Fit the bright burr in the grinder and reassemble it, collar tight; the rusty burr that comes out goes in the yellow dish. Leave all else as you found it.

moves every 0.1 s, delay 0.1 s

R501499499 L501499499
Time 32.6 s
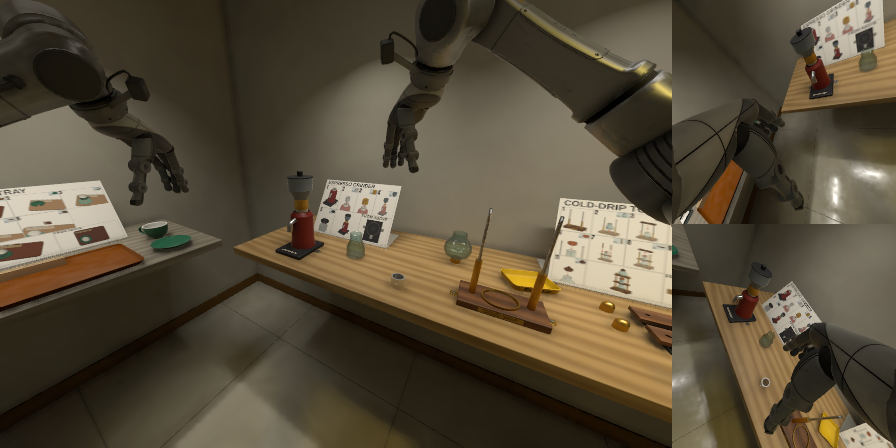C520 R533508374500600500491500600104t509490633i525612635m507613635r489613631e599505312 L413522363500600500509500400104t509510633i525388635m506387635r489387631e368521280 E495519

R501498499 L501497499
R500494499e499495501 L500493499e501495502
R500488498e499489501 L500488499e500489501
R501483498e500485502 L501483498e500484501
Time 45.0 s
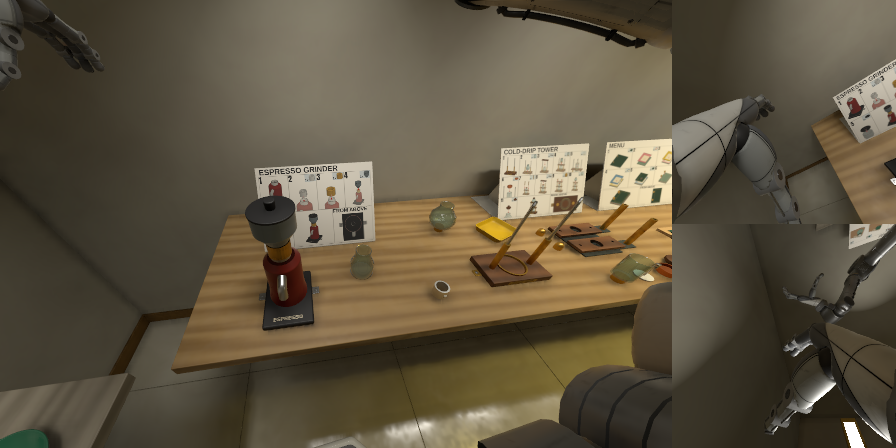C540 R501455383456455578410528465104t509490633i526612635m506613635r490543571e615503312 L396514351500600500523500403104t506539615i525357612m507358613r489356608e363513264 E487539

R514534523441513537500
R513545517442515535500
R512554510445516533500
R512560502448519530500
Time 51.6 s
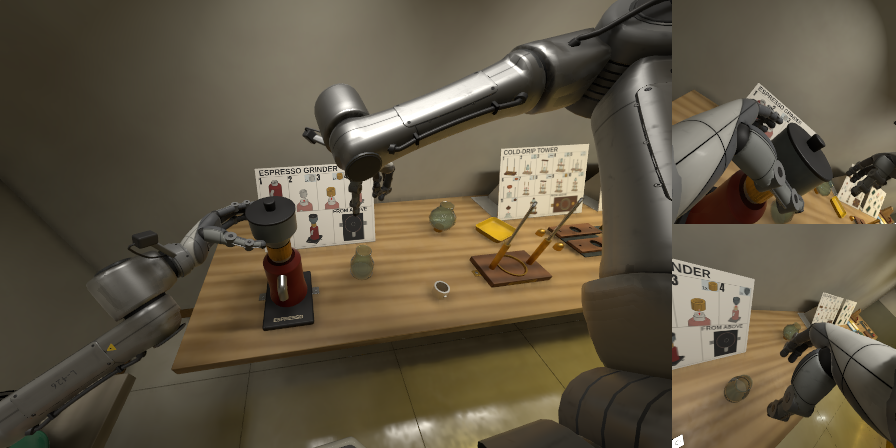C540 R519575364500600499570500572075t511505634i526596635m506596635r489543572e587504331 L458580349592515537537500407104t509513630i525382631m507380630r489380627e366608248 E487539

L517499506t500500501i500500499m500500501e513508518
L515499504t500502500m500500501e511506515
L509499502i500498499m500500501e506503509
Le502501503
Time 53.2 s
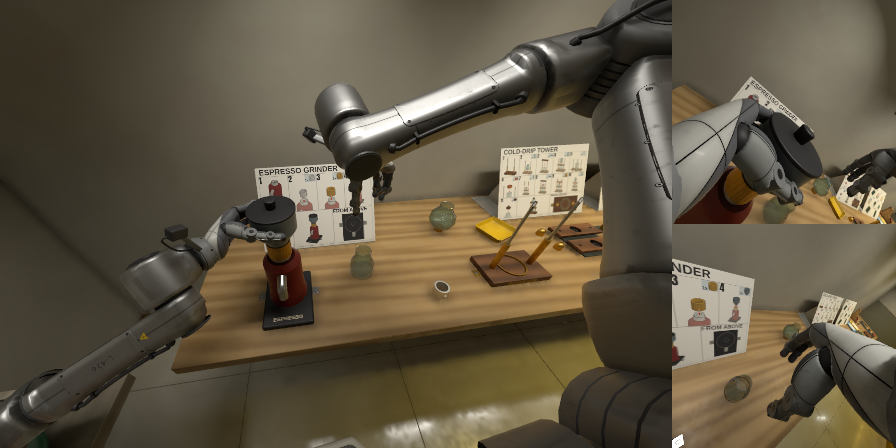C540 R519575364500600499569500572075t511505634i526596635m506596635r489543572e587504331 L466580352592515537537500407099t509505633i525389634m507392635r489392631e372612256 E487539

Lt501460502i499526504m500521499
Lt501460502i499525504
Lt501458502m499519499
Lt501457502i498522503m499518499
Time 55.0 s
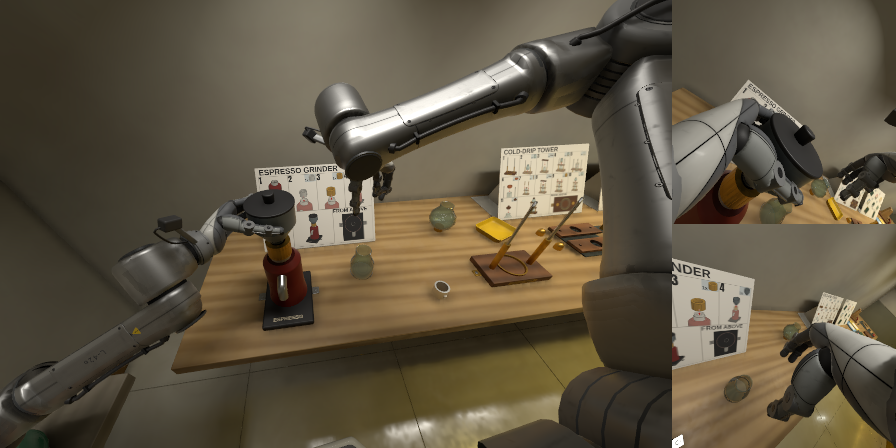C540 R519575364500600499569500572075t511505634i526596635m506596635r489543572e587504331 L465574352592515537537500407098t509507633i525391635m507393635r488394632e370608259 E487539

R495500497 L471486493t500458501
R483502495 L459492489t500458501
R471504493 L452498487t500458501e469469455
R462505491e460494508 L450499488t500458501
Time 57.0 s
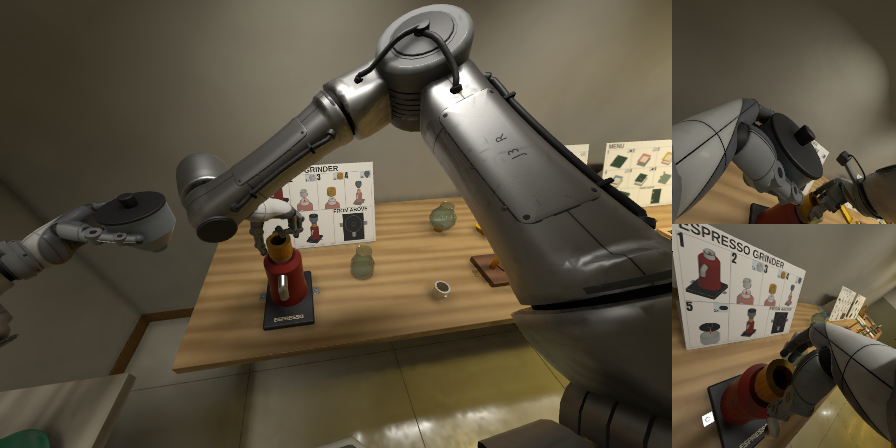C540 R465597353500600499570500572075t511505634i526596635m506596635r489543572e528509335 L405569338592515537537500407098t509507633i525392635m507394635r489394632e348561211 E487539

Lt499458501r501506501
Lt499458501
Lt499458501
Lt499458501r501505501
Lt499458501
Lt499458501
Lt499458501
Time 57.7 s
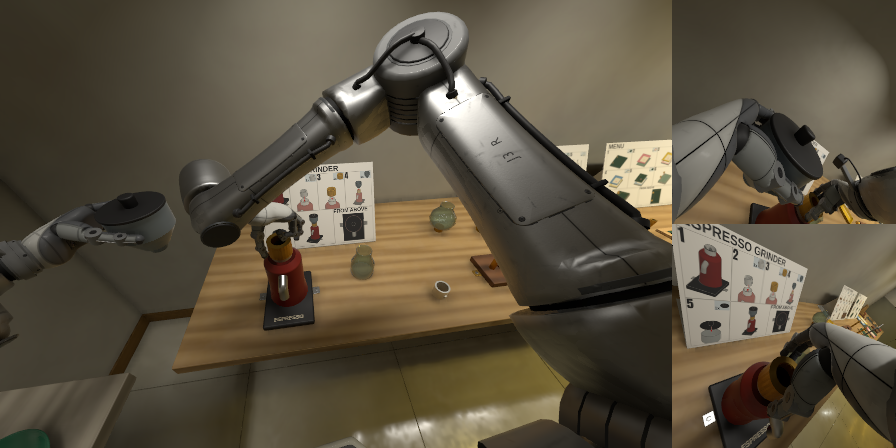C540 R466599352500600500570500572075t511505634i526596635m506596635r489543572e528510335 L405569338592515537537500407098t509507633i525392635m507393635r489394632e348561211 E487539

R502499499 L502498499t499458501
Lt499458501
Lt499458501
Lt499458501
Lt499458501
Lt499458501
Lt499458501
R501498498t500501500i500498500m500498500 Lt499458501
R501498498501500500500t501504500i500495500m500495500 Lt499458501
R501499498t501508500i500492500m500492500 Lt499458501
Rt502510500i500490500m500490500 Lt499458501
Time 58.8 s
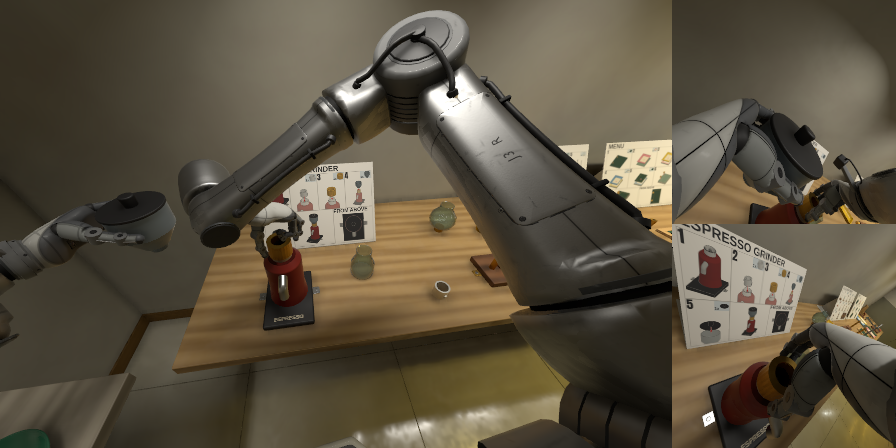C540 R466598352500600500570500572069t512508634i526593635m506593635r489543572e528510335 L405569338592515537537500407098t509507633i525392635m507393635r489394632e348561211 E487539

Rt502511500i500489500m500489500 Lt499458501
Rt501509500i500495500m500495500 Lt499458501
Rt500504499m500497499r500500499 Lt499458501
Rt501519497i499491498m500491497r500500497 Lt499458501
Rt503532493i498484497m500484495 Lt499458501
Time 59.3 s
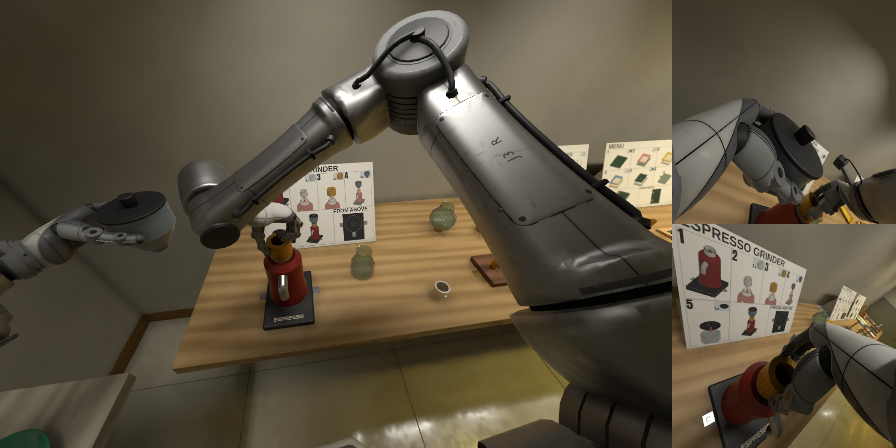C540 R466598352500600500570500572055t513514634i526585636m506585635r489543571e528510335 L405569338592515537537500407098t509507633i525392635m507393635r489394632e348561211 E487539

Rt503537491i498482497m500482495r500500497 Lt499458501
R501499499500496500500t503538490i498480496m500480495r500500497 Lt499458501i499521503
R501499500500478500500t503538490r500500497 Lt499458501
R501499500500459501500t503538490r500500497 Lt499458501
R502499500500450501500t503538490r500501497e541498509 Lt499458501
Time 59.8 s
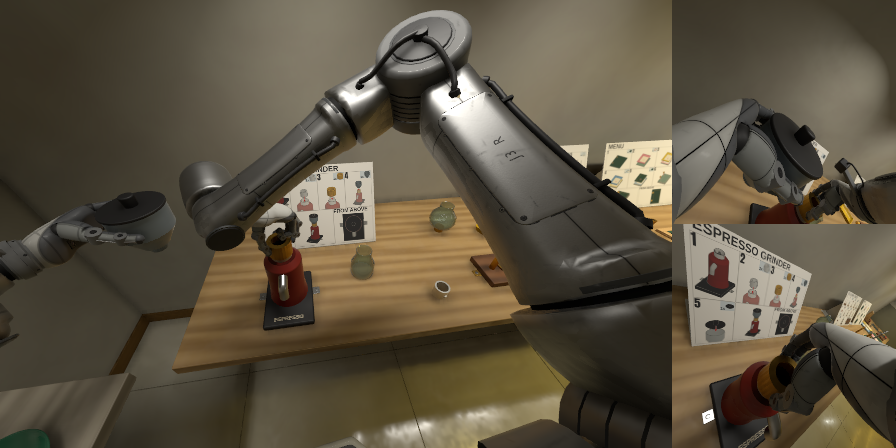C540 R466598352501600500560500580052t513516634i526584635m506584635r489543566e530510336 L405569338592515537537500407098t509507633i525391635m507393635r489394632e348561211 E487539

R502499499500448500500t503538490r500501497 Lt499458501
R501499499500447500500t503537491i498482497m500482495r500501497e550506509 Lt499458501
R501499499500448501500t503535491i498483497m500483495 Lt499458501
R502499499499448501500t502533492i498484497m500484495r500501498e551511505 Lt499458501
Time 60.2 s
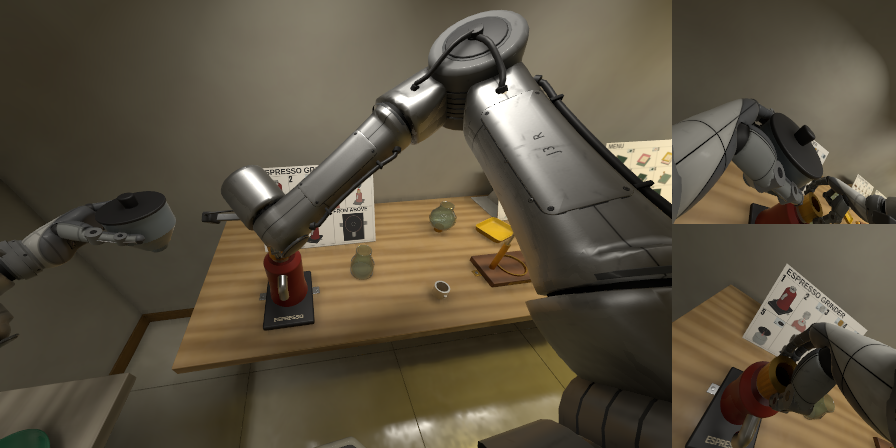C540 R465598352501600500487500599052t513515634i526583635m506584635r489545563e549510339 L405569338592515537537500407098t509507633i525391635m507393635r489394632e347561211 E487539

R502499499499448501500t502532493i498485497m500485496 Lt499458501
R502499499499448501500t502531493r500502499e535502497 Lt499458501
R502499499499451501500t502530493 Lt499458501
R502499499499463501500t502530494 Lt499458501
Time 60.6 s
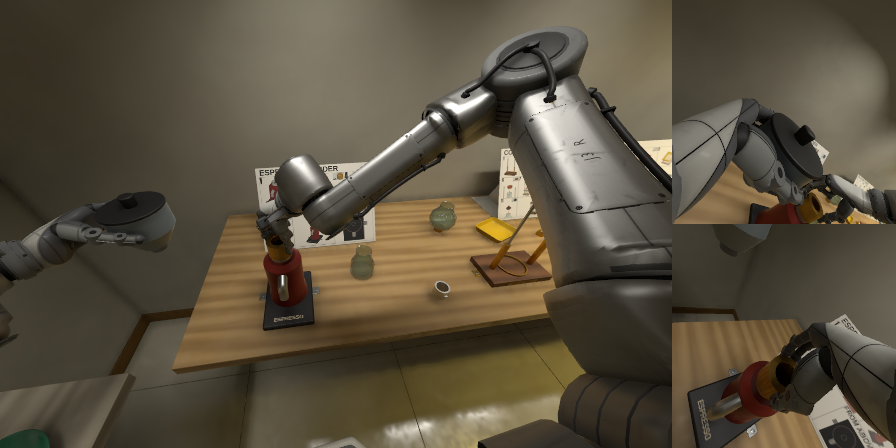C540 R465598352501600500421501561052t513516634i526583635m506584635r489546561e567512340 L405569338592515537537500407098t509507633i525391635m507393635r489394632e347561211 E487539

R502499499499477501500t502531493e494483493 Lt499458501
R501499499499484501500t502532492i498484497m500484495 Lt499458501
R502499499499485500500t502532492e479473488 Lt499458501
R502499500500485500500t502533492i498483497m500483495 Lt499458501
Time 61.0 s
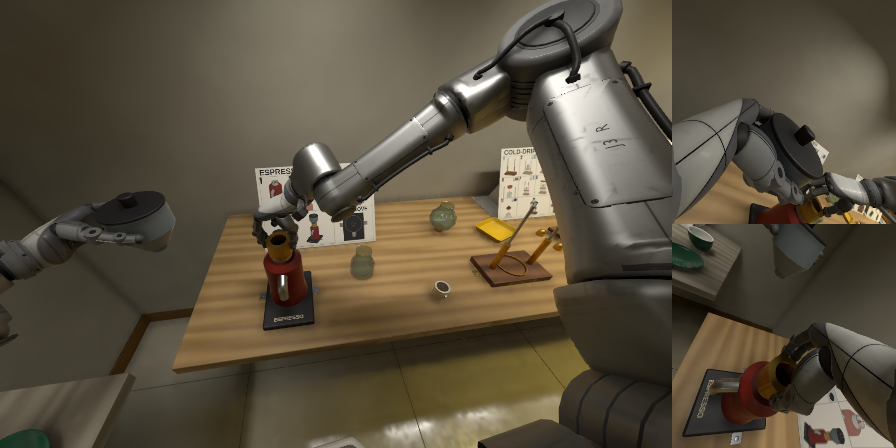C540 R465598352500600500403500523052t513516634i526583635m506584635r489547560e567505336 L405569338592515537537500407098t509507633i525391635m507393635r489394632e347561211 E487539

R501499500501485500500t503534492i498482497m500482495e484489495 Lt499458501
R500499500501481500500t503535491i497481497 Lt499458501
R501499500500473499500t503535491i497482496 Lt499458501
R502499500499467499500t503534492i498485497m500485496 Lt499458501i498521503r502505501
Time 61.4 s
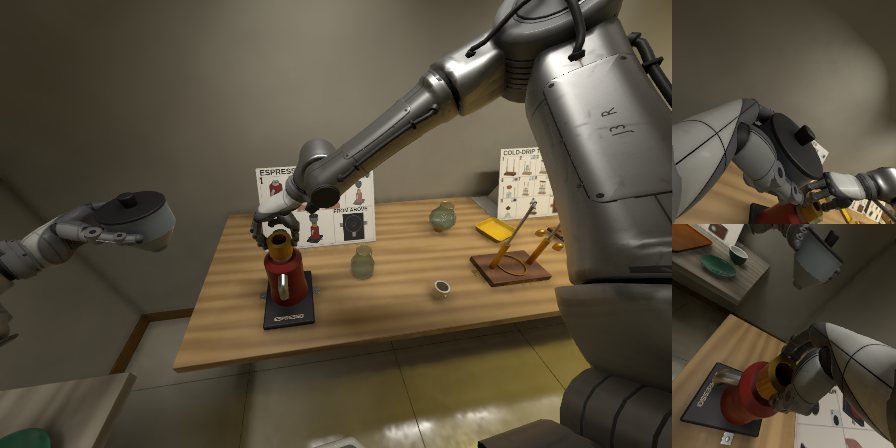C540 R465598353500600501400500498052t513515634i526582635m506583635r489547560e565503337 L405568339592515537537500407098t509507633i525391635m507393635r489394632e348561212 E487539

R502499500500461500500t502532493 Lt499458501
R502499500500453500500t502531493m500485496 Lt499458501
R502499500499449500500t502531493e467544513 Lt499458501
R501499500499448499500t502530493i498485497 Lt499458501
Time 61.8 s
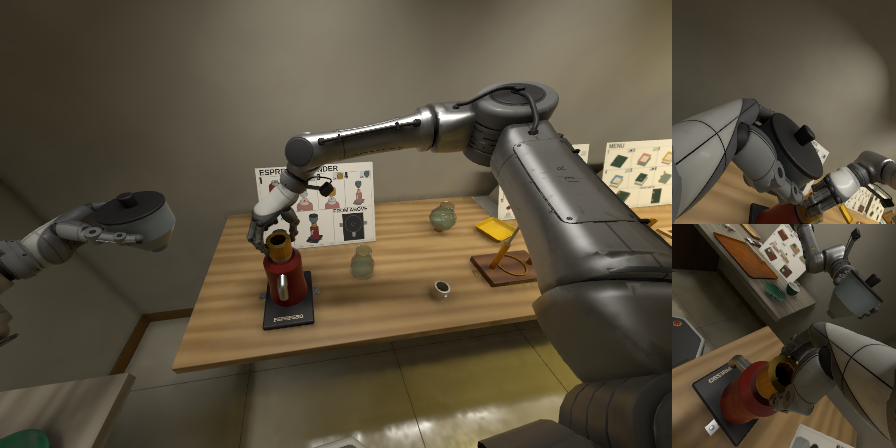C540 R465598352500600501418500443052t513516634i527583635m506584635r489547560e566529345 L405568338592515537537500407098t509507633i525391635m507393635r489394632e347560211 E487539

R501499500500448499500t502530494e448521503 Lt499458501
R501499500500448499500t502531493 Lt499458501r501505500
R501499500500459499500t501516498i499492499m500492498 Lt499458501
R501499500500480498500t500499500i500499500m500499500 Lt499458501
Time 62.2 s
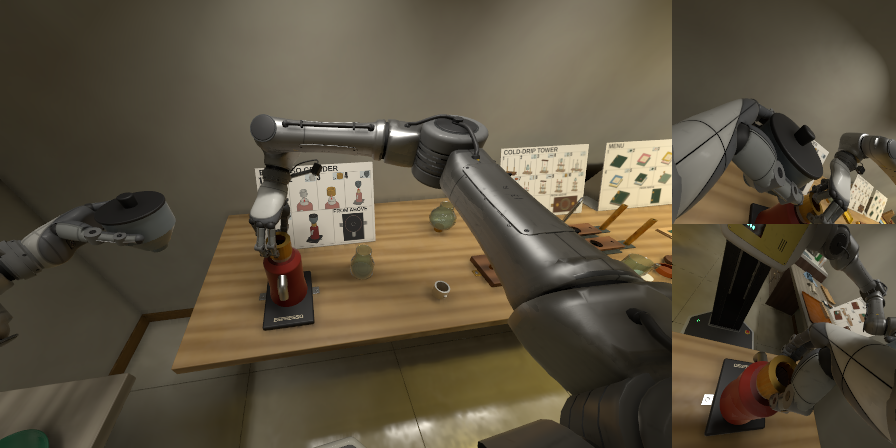C540 R465598352498600500481500402052t513516634i527583635m506584635r489547560e547539347 L405569338592515537537500407098t509507633i525391635m507393635r489394632e347561211 E487539

Ri499500500m499500500 Lt499458501i499521503r501506501
R502499500501500499500i500501500m500501500 Lt499458501
Rt500500499 Lt499457501
Rt500499500i500501500m500501500 Lt499457501
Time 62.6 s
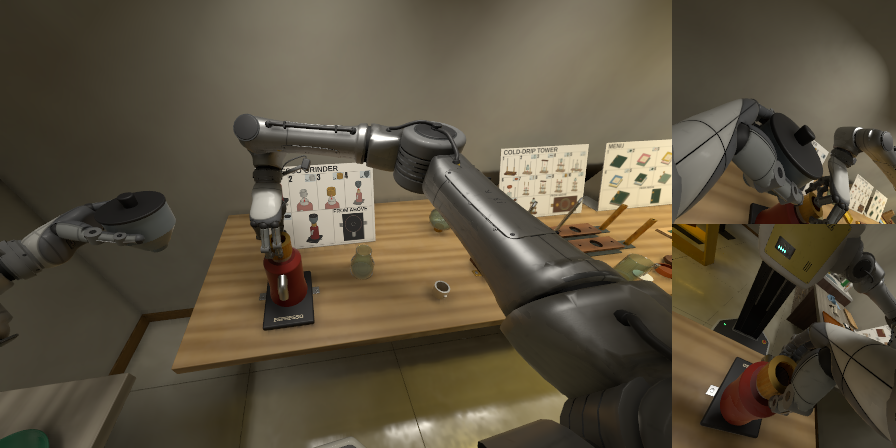C540 R465598352499600500499499400056t513514634i527585635m506586636r489547560e542540347 L405569338592515537537500407098t509507633i525391635m507393635r489394632e347561211 E487539

Rt499495500i499504500m500504500 Lt499457501
Ri499507500m500507500r500498505 Lt499458501
R502499499t500498500i499505500m501505500 Lt499458501
Ri499501500m501501500r500499506 Lt499457501
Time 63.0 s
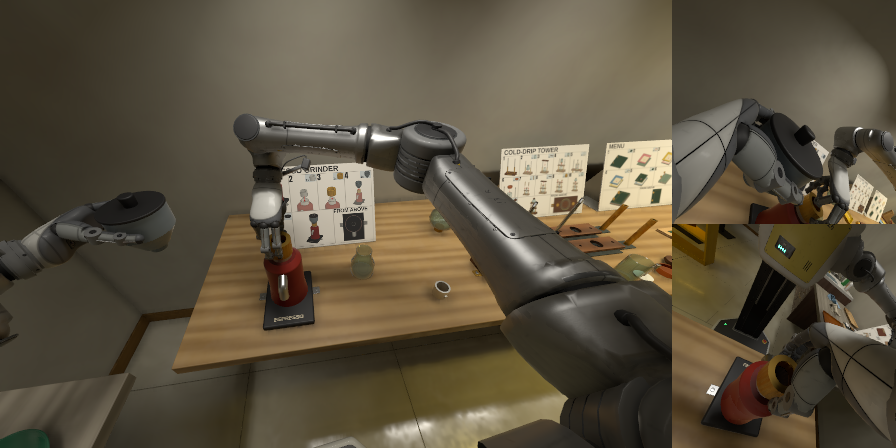C540 R465598352500600500499500400064t512510634i526590635m506590636r489546562e542540347 L405569338592515537537500407098t509507633i525391635m507393635r489394632e348561211 E487539

R502499499500512500500t500498500i500502500m500502500r500499506e508497501 Lt499457501
R501499499500532500500i500503500 Lt499457501
R502499499500547500500r500499503e543490502 Lt499457501
R503499499500552501500r500499502 Lt499457501
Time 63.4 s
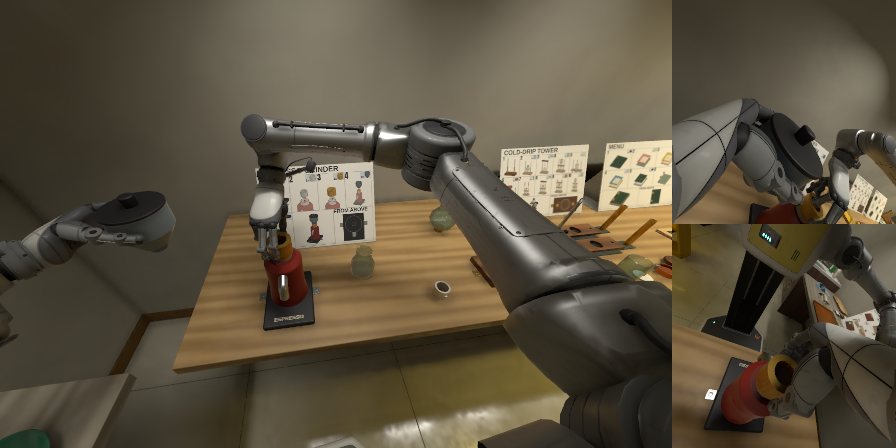C540 R465598352501600500477500403069t512508634i526593635m507594636r489544570e548539347 L405569338592515537537500407098t509507633i525391635m507393635r489394632e348561211 E487539

R503498499500552501500e546477495 Lt499457501
R502498499500552501500 Lt499457501
R501498499500548502500e527460487 Lt499457501
R501498499501540502500 Lt499457501
